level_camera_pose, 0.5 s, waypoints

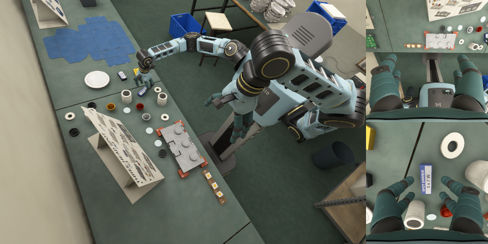R -77 880 778, 0 100 0, 83 0 -55, 51, tips 19 -32 131, 19 35 132, -19 35 132, -19 -35 132. L 203 404 276, 0 100 0, -50 0 86, 112, tips 19 66 131, 19 -66 131, -19 -66 131, -19 66 131. Base. Camera 944, 17 84 52, 98 -19 0
R481720444500600500583500445051t500500500i500500500m500500500r500500500 L551601319500600500450500586112t500500500i500500500m500500500r500500500 B500500500

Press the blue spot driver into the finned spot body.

R481724444500600500584500445046t500501499i500496500m500496499r500504500
